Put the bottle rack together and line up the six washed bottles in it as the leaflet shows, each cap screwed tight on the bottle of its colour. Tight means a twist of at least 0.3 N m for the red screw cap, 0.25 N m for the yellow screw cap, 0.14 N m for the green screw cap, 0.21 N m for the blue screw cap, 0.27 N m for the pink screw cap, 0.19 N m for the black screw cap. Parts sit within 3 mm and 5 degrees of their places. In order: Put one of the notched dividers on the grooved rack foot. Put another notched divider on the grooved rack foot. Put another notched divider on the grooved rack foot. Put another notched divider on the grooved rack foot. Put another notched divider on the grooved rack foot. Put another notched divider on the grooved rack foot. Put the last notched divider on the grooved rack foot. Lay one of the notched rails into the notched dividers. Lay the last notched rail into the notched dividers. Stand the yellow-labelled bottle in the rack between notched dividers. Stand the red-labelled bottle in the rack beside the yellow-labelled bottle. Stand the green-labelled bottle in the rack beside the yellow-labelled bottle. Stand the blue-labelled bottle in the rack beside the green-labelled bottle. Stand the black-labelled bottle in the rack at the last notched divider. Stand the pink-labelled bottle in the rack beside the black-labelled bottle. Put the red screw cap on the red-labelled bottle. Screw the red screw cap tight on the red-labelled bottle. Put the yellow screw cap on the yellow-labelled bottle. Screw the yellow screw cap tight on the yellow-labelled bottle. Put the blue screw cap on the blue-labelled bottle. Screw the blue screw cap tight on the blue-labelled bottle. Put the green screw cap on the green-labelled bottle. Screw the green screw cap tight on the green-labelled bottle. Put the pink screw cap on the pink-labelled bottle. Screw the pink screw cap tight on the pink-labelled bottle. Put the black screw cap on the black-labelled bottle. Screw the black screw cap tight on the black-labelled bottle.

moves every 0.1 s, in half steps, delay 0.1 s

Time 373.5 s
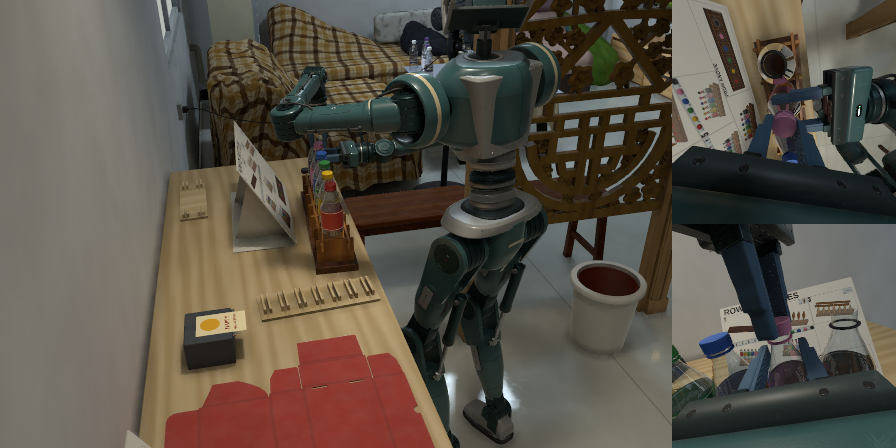C529 R476692708401499486486500599040e602680733 L479683710500600501585501448030e465636636

L497506500497610503500
L499506498498610501500
L499506498498612501500e500494503
L499506498498612501500
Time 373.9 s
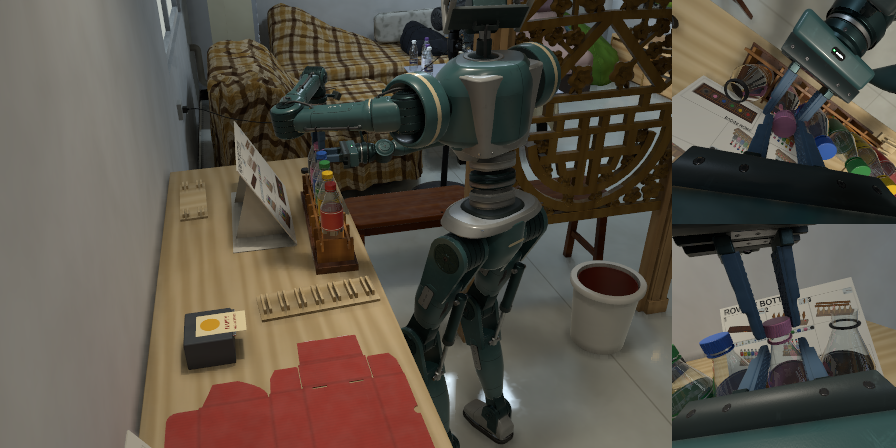C529 R476692708401499486486499599040e602679733 L479683710500600501532501405030e464635636

L497506500498610501500
L497506500498610501500
L499506498498612501500e500494503
L499506498498612501500
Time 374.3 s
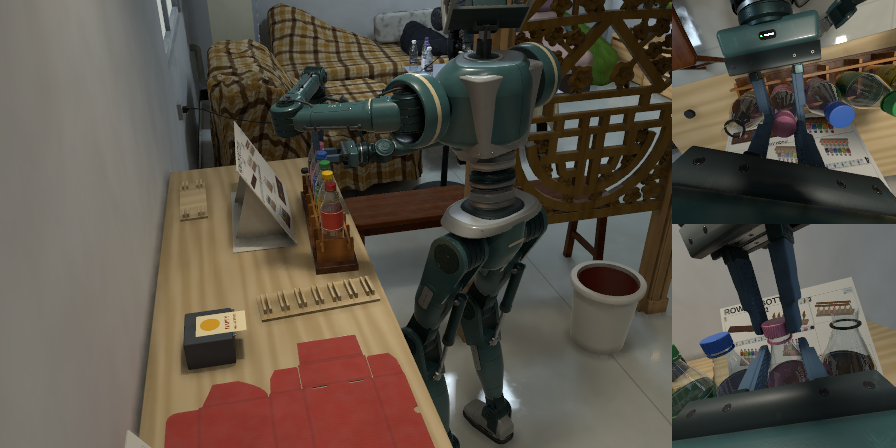C529 R476692708401500486486499599040e602679733 L479683710500600501445500416030e464634636

L499506498498610501500
R498502501499500498500 L499504498498610501500
L499504498498604501500e500492503
L499504498498568501500
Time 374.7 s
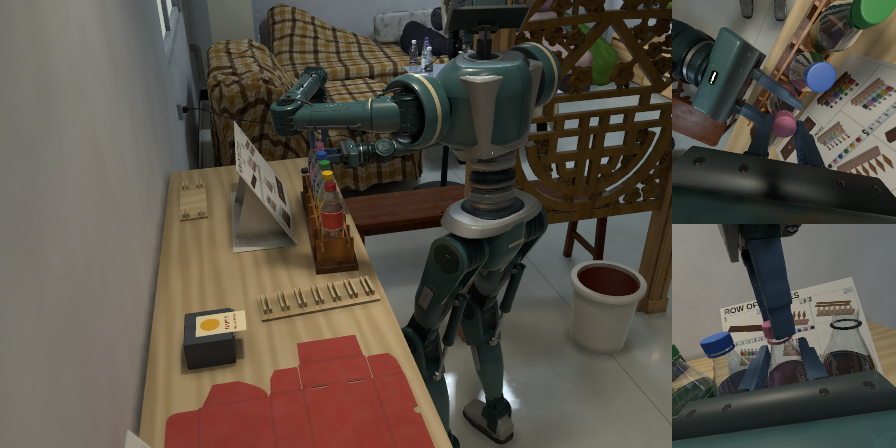C529 R476692707401500486486500599040e602679734 L479683710500600501404500471030e464633636

hold
hold
hold
L496504498498500501510
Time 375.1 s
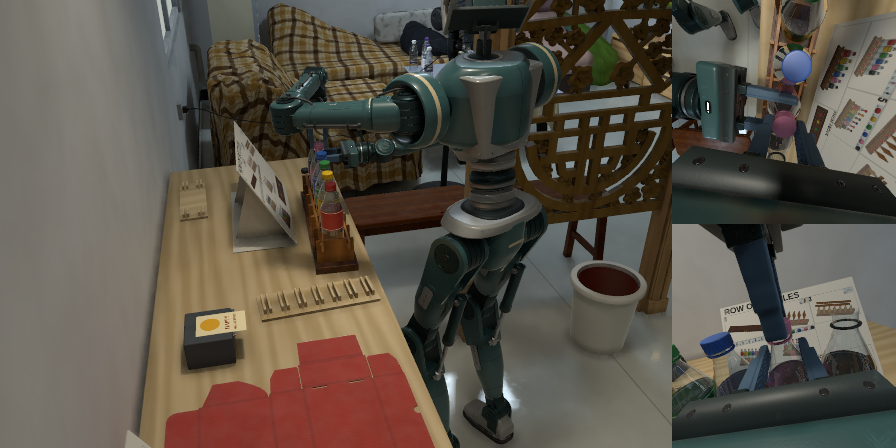C529 R476692707401500486486500599039e602679734 L479683710500600501400500490030e464633636

L496504498498500501509
hold
L500500500
L501500502501476502500
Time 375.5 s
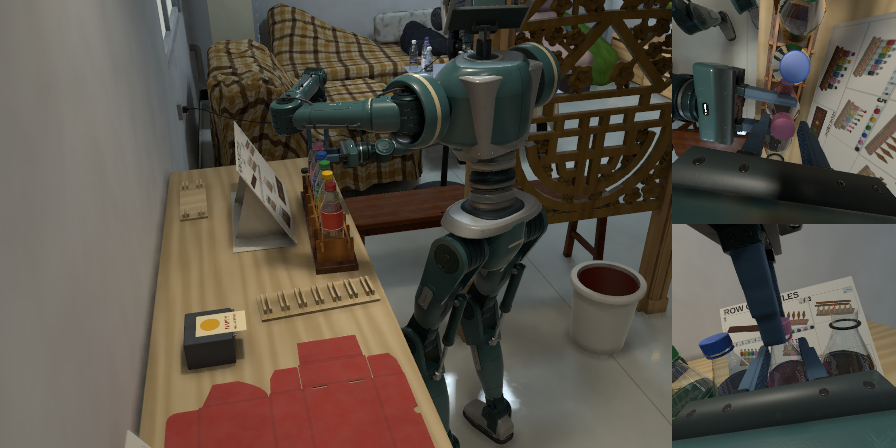C529 R476692708401500486486500599039e602679734 L478684709499600500400499490039e464633636

L501500502501434502500
L500500500500404500500
L500500500500394500500
L500500500502392499500e500500500
